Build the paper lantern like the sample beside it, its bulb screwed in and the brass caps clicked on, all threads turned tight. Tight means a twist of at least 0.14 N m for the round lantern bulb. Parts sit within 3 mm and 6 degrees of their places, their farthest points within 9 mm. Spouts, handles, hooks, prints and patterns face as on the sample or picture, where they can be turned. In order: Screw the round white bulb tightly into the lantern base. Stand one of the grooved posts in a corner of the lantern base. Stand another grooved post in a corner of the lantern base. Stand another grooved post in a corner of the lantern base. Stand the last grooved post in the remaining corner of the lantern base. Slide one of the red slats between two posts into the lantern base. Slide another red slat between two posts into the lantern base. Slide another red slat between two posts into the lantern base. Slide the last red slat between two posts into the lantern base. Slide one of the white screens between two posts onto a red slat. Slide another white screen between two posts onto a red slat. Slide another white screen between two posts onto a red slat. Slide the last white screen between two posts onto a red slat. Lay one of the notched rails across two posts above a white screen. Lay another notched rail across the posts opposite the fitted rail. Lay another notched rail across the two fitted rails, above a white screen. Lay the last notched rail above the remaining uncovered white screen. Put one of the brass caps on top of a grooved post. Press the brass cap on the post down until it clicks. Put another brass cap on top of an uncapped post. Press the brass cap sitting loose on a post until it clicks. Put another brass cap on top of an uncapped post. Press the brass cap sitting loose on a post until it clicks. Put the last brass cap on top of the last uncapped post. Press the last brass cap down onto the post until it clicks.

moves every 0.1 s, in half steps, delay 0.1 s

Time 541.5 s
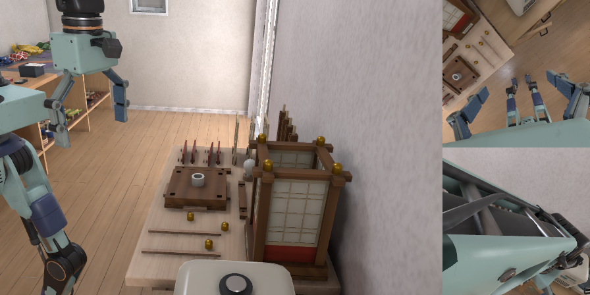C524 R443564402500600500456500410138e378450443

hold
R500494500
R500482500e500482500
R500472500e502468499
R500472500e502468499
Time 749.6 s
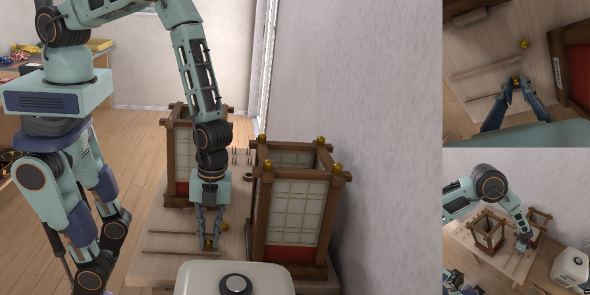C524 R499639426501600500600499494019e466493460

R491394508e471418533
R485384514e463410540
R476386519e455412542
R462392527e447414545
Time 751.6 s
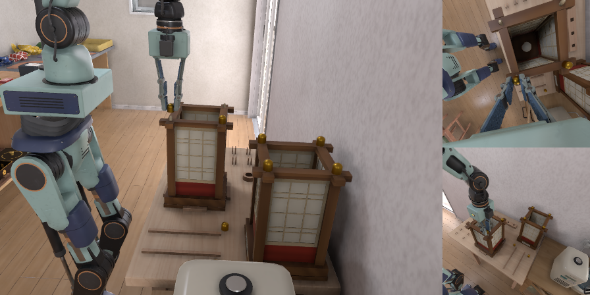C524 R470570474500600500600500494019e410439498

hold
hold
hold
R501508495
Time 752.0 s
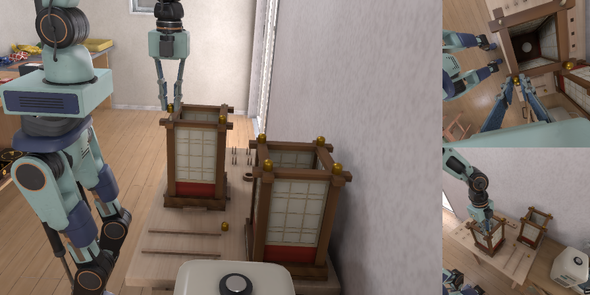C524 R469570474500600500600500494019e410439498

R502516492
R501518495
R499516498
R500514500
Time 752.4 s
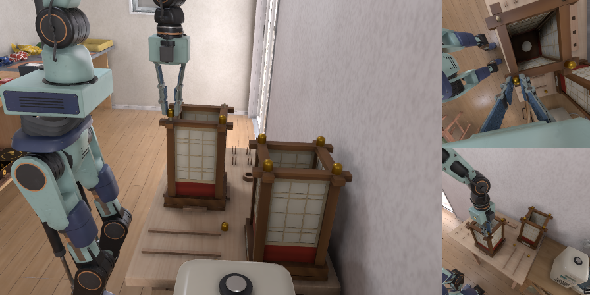C524 R470574473500600500600500494019e414440497

R500514500
R500510500
hold
hold
R500502500500500500510
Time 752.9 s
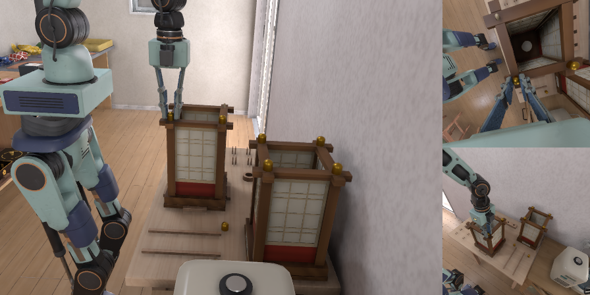C524 R470575473500600500600500494019e415440497

R500502500500500500508
hold
hold
R501490502
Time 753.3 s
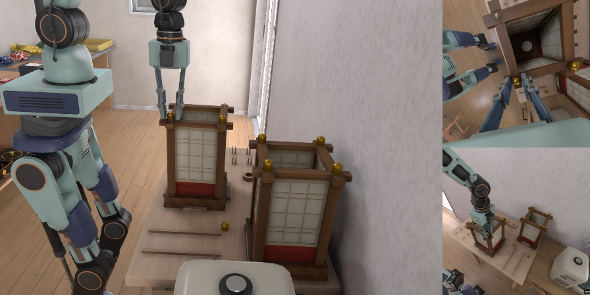C524 R470576473500600500600500494027e415441497

R499470503
R498468501500500500473
R499484498
hold
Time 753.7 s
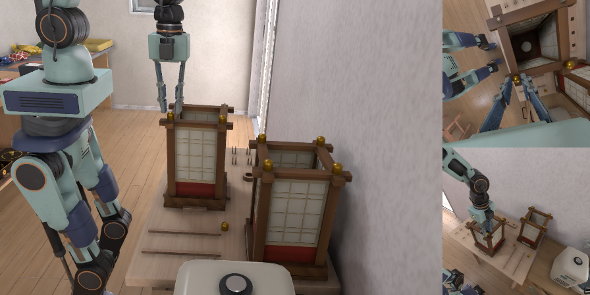C524 R469571473501600500600499494016e411439497

hold
hold
hold
R500502500
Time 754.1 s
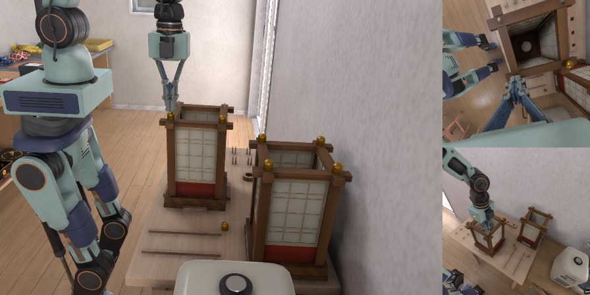C524 R469571473500600500600500494000e411440497

R500508500
R498514501
R498520501
R497526502
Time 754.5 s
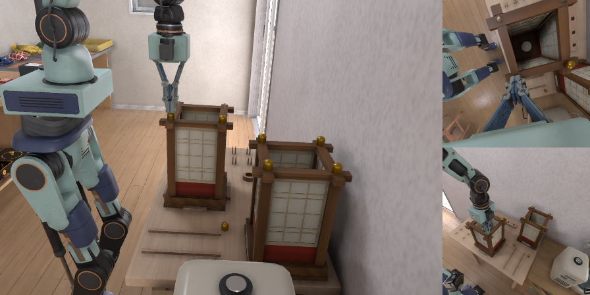C524 R470572473501600500600499494000e412440497

R495534503
R495538503
R494538501
hold
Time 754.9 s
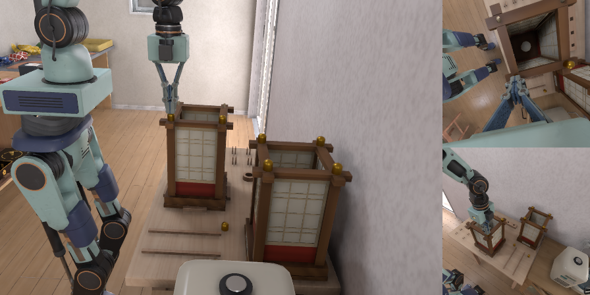C524 R470572473502600499600498494000e412440497

hold
R497520502
R500498500
R505470492502502503500
R511448480503506501536
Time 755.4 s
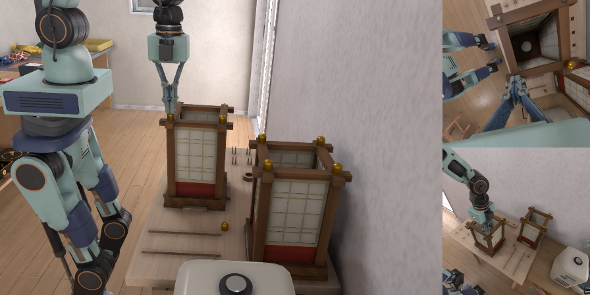C524 R470571473500600500600500494000e411440497

R523470456506514499500
R536512435511522498500
R544546428512524500500
R546560431511524498500
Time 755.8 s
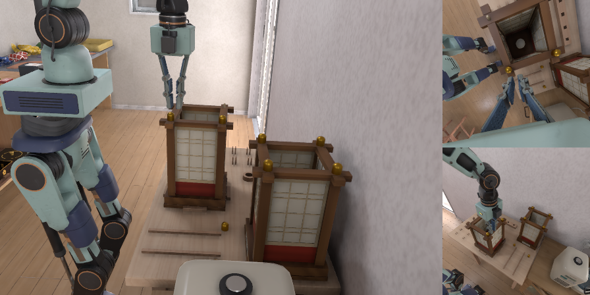C524 R475568462501600506598500482025e421443492

R555568440510524494500
R568576442510526494500
R575576454510526494500
R577572469509524495500e576562455
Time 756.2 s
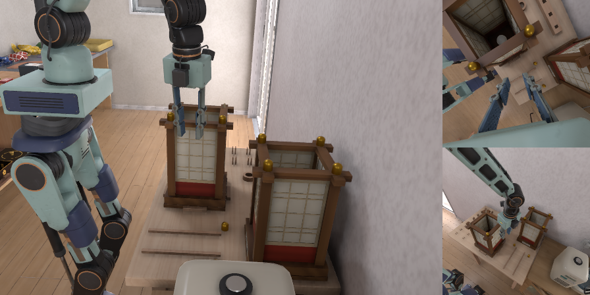C524 R488584449505599514593501464036e441454480

R572576481508522493500e568564462
R568590486506520494500
R554604489504516495500
R540614493503512494500
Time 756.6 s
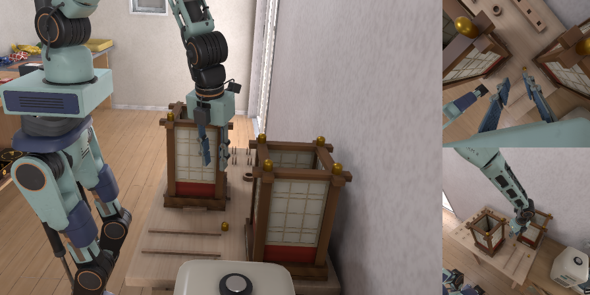C524 R503602444510598519587501450036e456471471

R526620496501508495500
R517618497501506497500
R510596501e528568472
R504570502e518550483
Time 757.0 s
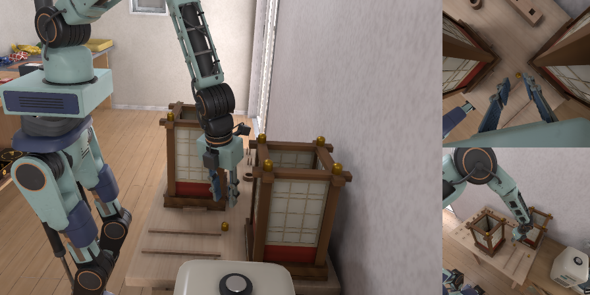C524 R508628443513597521584501445036e464488461

R501536502e507526489
R500510500e500504496
Re500498500
hold
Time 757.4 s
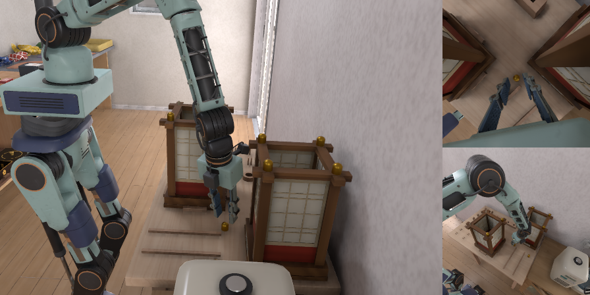C524 R508635443513597520584500445036e465492460

R501504502
R501520502
R501534502
R500538500
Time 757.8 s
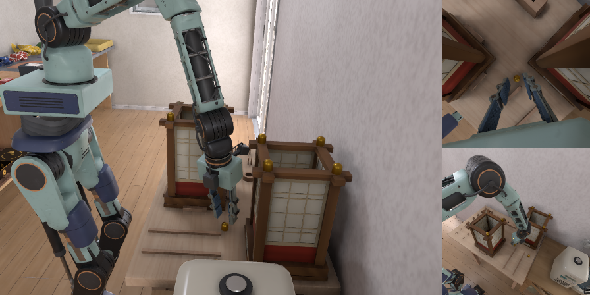C524 R509637444513597520584500445036e466495459

R500532500
R500520500
R500506500
hold
